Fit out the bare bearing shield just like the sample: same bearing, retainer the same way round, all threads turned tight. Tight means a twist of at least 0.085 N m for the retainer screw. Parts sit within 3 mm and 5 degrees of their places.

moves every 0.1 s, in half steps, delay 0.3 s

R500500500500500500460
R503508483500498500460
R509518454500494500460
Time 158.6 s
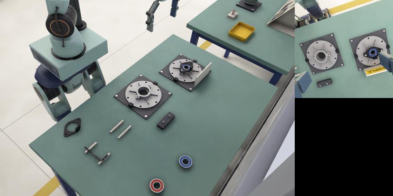C550 R522648474500600500566500575138e437557469

R515530429500490500460
R517536415500488500460
R518538407500488500500
R519538405500488500500
R519538405498488501500
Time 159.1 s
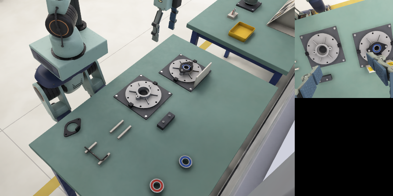C550 R525654460500600500561500579085e441558467

R521538408497488499500
R519540409499488498500
R519540405499488498500
R519538405499488498500
R518538407500488500500
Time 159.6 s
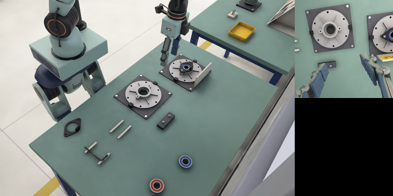C550 R531663437500600500552500585074e451561462

R520540407497488499500
R520540407497488499500
R518538407499486498500
R518538407499488498500
R520538407499488498500
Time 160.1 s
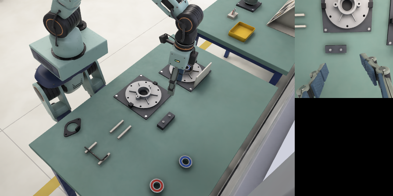C550 R536674411500600500541500591074e465568451

R520538407499488498500
R520540407497488499500
R519542409497488499500
R520548411499486498500
R519554414499486498500
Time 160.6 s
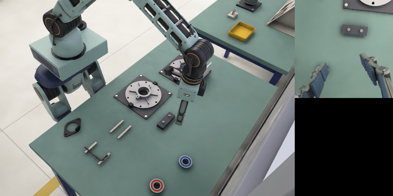C550 R542685385499600501530499595074e476581436

R515560424497486499500
R514566440497488499500
R512568459499488498500
R507566477499490498500
R504546489
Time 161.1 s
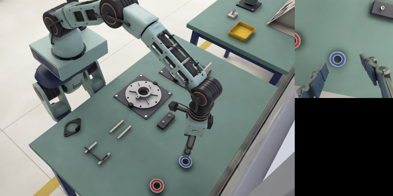C550 R547702361499600501516500599074e485606417

R501518497497498499500
hold
R501498502
hold
R503510501
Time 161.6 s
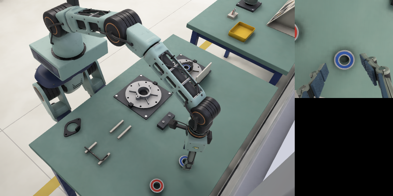C550 R548711358499600500511500599074e487613414

R503526501
R503536501
R502534499
R500522500
R500510500
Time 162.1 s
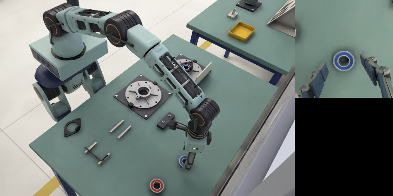C550 R549715358499600500511500599074e487615413

hold
R500500500500500500466
hold
hold
hold
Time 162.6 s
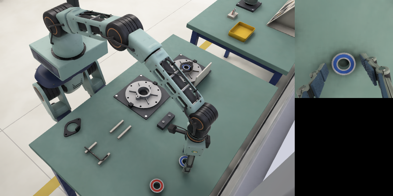C550 R549719358499600500511500599073e488618413

hold
hold
hold
hold
R500470500500498500500
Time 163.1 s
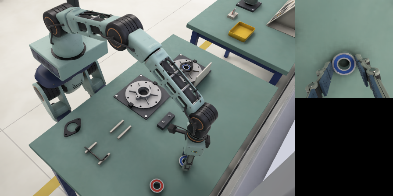C550 R549719358499600500511500599051e488618413

R496442506500496500500
R486428531500488500500
R474432558501480502500
R464450579502480504500
R457472588502482504500e475416556
R454486595502482504500
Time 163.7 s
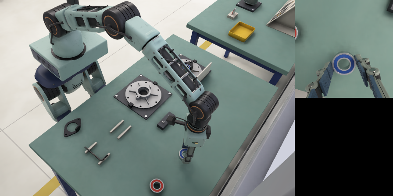C550 R547707362500600500504500600051e485609415

R455492596500482504500
R456498596502482504500
R456500596502484504500
R454498595502484504500
R456498594502484504500
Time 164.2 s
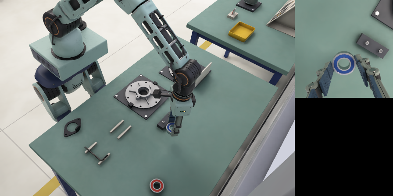C550 R533702390498600499485501599051e476582433

R455498596502484504500
R456498594499484503500
R456500594499484503500
R456502594502484504500
R457506593502482504500
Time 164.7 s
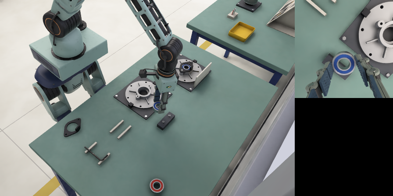C550 R520702416496600498470501595051e466571446

R458512586499482503500
R466522569499484503500
R477526550501488502500
R490518525503494501500
R496506506
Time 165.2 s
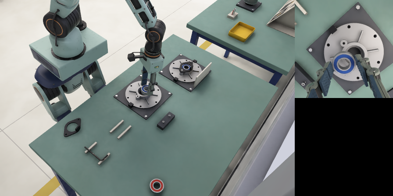C550 R508705440495600496455501589051e460565456

hold
hold
R501506497499500503500
R500512496
R500512496
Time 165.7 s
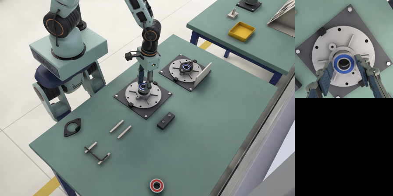C550 R507707443494600497452500588051e461566456

R499510498
R500506500
R500504500
R503504501
R503506501
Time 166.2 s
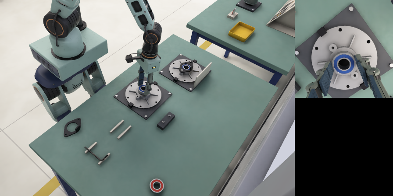C550 R507710442493600496452500588051e464567455

R501506502501500497500
R500506500502500495500
R497506499503500492500
R497508499505500491500
hold
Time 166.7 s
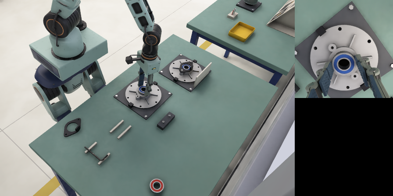C550 R507712442494600497452500588051e465568455

hold
hold
R500500500500500500510
R500500500500500500507
hold
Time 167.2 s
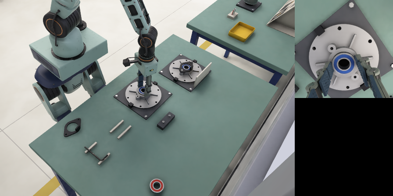C550 R507713442499600499452500588051e464567453

hold
R500496500
R500490500501500497500
R500488500501500497466
hold
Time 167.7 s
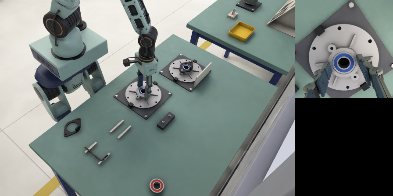C550 R507713442499600499452500588058e464567453

hold
hold
hold
hold
R500506500
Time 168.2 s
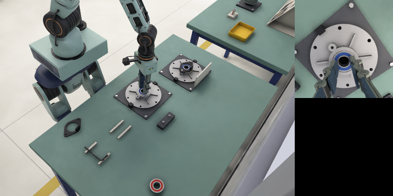C550 R507711442500600499452500588024e462566453

R500518500
R500518500
R500508500
hold
hold
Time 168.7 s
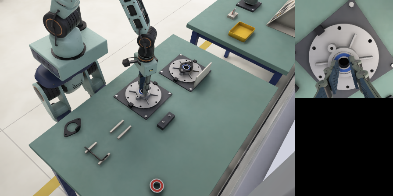C550 R507713442500600500452500588024e464567452

R489484490500494500500
R475464474500488500500
R456462454500484500500
R440474438500480500500
R432488430500480500500
R429494429500482500500
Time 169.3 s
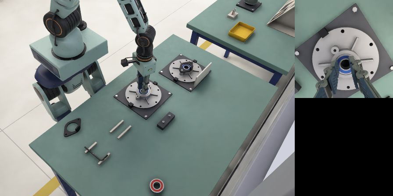C550 R504709439500600500448500586024e459565452

R429498429501482502500
R428498430499482503500
R427500433498482501500
R424500436498482501500
R421500440498482501500
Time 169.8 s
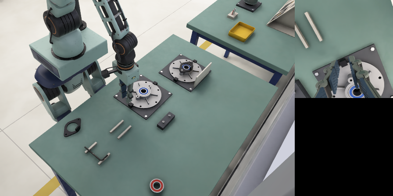C550 R486706420501600501434500575024e446562446

R416500444498480501500
R411500451499480503500
R410500458499482503500
R411504465498482501500
R410510469498482501500
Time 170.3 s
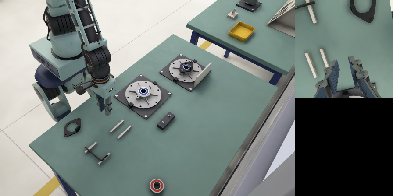C550 R462706401501600500420501560024e434561440

R430522478501482502500e485510472
R456532485501486502500
R479522492498492501500
R495506498
hold
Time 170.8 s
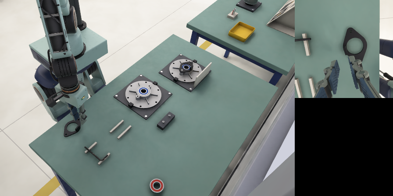C550 R441708393501600501412500547024e428562435

hold
hold
hold
R502518495500502500500
R502536490
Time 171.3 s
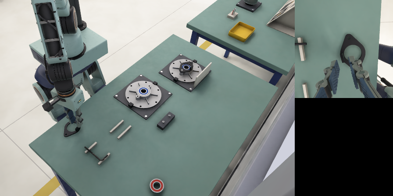C550 R439711392500600500410500544024e427563432

R501542493501502502500
R501536497
R501522502
hold
R500500500
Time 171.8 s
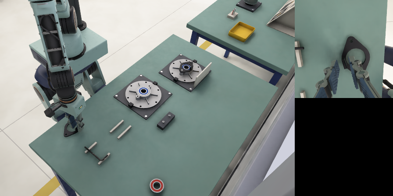C550 R439718391500600500411500545024e429567425

R500500500500500500476
hold
hold
hold
hold
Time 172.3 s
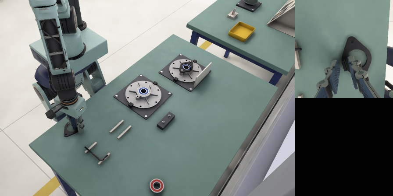C550 R439720391500600500411500546017e430569422

hold
hold
hold
R503468501
R508436503500502500500
R533426513500506500500
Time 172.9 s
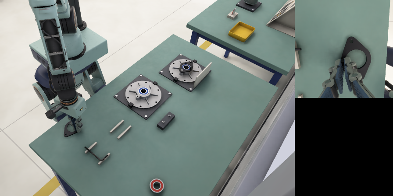C550 R439720391500600500411500546005e430569422

R562438524500508500500
R584462533500508500500
R596486541502506499500
R598498549502506499500
R595500553502506499500
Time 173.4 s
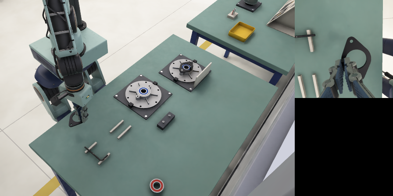C550 R449705395500600499413500550005e430561438

R593500556501506497500
R592500559501508497500
R589500562500508500500
R590500564500506500500
R590502564502506499500
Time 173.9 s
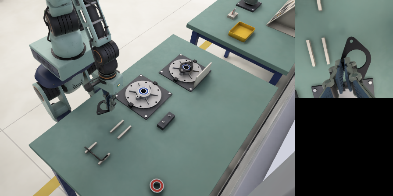C550 R475704409500600500416500555005e439561443

R587502563501506497500
R584506562501506497500
R579512560502508499500
R565522549502506499500
R547528533501504497500
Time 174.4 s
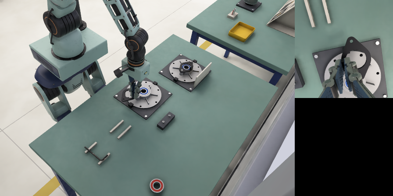C550 R499704428500600499420500560005e450563447

R524518518
hold
hold
R499500498
hold
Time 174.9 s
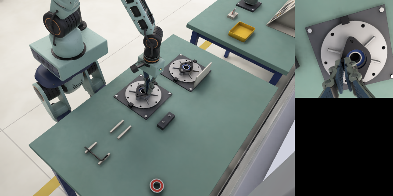C550 R512710438500600500423500564005e462568448

R502502499
R502504499
R500506500
R500506500
R500506500
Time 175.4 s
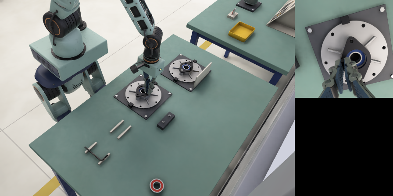C550 R512710438500600500423500563005e462568447

R500506500500500500511
hold
hold
hold
hold
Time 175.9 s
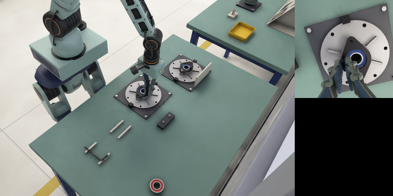C550 R512712437500600500423500563017e464569447

hold
R502474495500496500508
R507450486500492500500
R520454453500482500500e481492493
R533476420501470502500
R541492404501468502500
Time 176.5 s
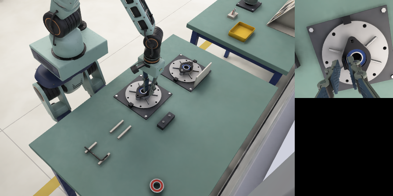C550 R513706436501600500421501561025e460567448

R541500399500468500500
R541510404499466498500
R538524412499466498500
R528540436499470498500
R518548463497476499500
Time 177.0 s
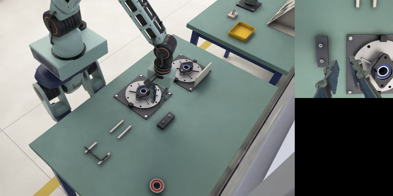C550 R524704411500600500406500535025e464574434

R508530485497486499500
R503510496
hold
hold
R501510497
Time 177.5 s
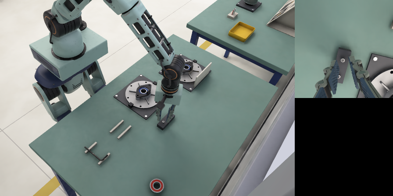C550 R528712402500600500401500517025e469582426

R501522497
R502524499
R502520499
R500512500
hold
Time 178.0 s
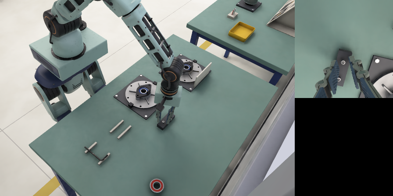C550 R529715401500600500401500517025e471583425

hold
R500498500500500500475
hold
hold
hold
hold
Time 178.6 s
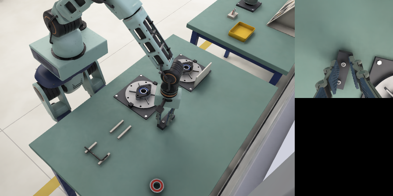C550 R528717401500600500401500517023e471584424

hold
hold
hold
R499476503500496500500
R496452506500488500500
R480444523500466500500
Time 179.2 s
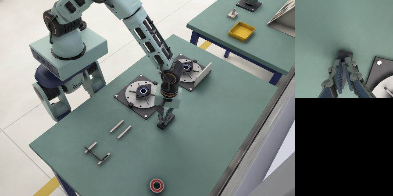C550 R529717401500600500401500517008e471584424

R462452542500442500500
R448468560501436502500
R442484569501436502500
R441496572503440501500
R439500573503442501500
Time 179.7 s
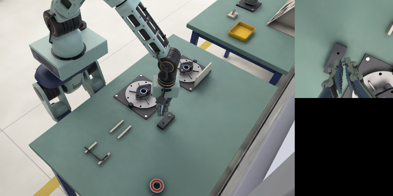C550 R523705408501600499401501485008e460574430

R439504573501440502500
R444508568501442502500
R456518552503450501500
R471522533503462501500
R486516518501478502500
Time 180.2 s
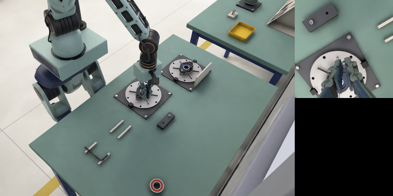C550 R506705428500600499426500433008e450566437

R498504505500494500500
hold
hold
R500500500
hold
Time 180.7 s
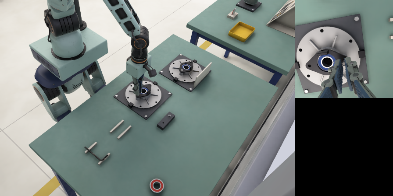C550 R500708434500600500444500417008e450566437

R500502500
R501506497
R503510496
R502510499
R500508500
R497508499
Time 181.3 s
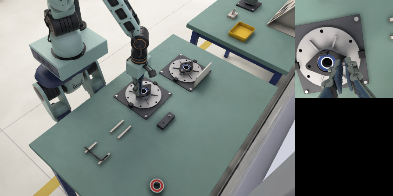C550 R500709434500600500443500418008e450566437

R497506499500526500500
R500504500500572500500
R500502500501602502500e520494533
R500502500501612502500
R500502500498612501500
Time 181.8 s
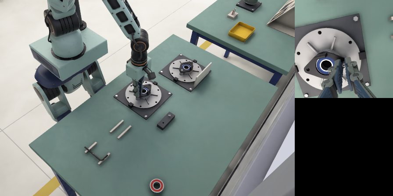C550 R500711434501600500437500423008e452567436

R500502500498614501500
R500502500500614500500
R500502500500612500500
R502502499499614503500
R502502499499614503500
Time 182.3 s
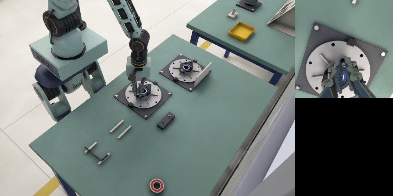C550 R500711434500600500403500525008e456565446

R502502499500614500500
R502502499499614498500
R502504499498614501500
R502504499498612501500
R501504497500612500500
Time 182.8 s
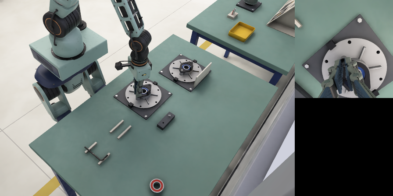C550 R500711434500600500477500597008e460565452

R501504497500612500500
R501504497498614501500
R501504497498614501500
R501504497498614501500
R501504497498614501500
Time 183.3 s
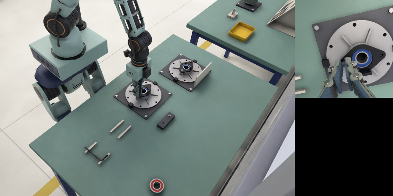C550 R500711434500600501568499573008e462566458

R499504498498612501500e520510537
R498504496498614501500
R498504496498616501500
R498504496498614501500
R498504496499614503500
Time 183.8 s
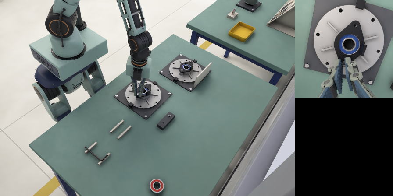C550 R501711434500600501597500475008e466567466

R498504496499614503500
R498504496496590502500
R499504498496540502500
hold
hold
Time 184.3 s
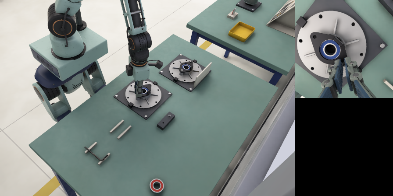C550 R501711434501600501514501401008e471570477

R496504497500500500510
R496504497500500500508
hold
R498504501
R499504503501490502500
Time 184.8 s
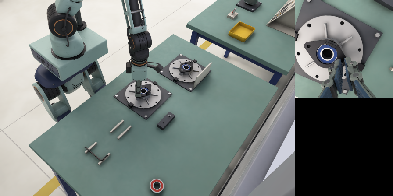C550 R501711434501600500504500400008e471571477

R501502502501450502500
R501500502500408500500
R501500502500388500500
R500500500500384500500
R500500500500384500500
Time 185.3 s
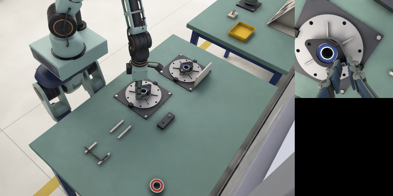C550 R501711434500600500528500404016e470569474

R500500500502386499500
R500500500502386499500
R500500500500386500500
R498500501500388500500
R500500500500388500500
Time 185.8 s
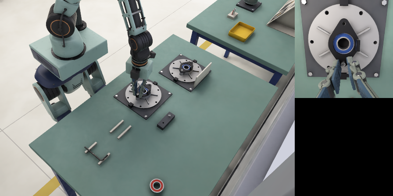C550 R501711434500600500596500471016e466567466

R499500498502388499500e492498477
R500500500503388501500
R501500502500386500500
R500500500500388500500
R500500500500388500500
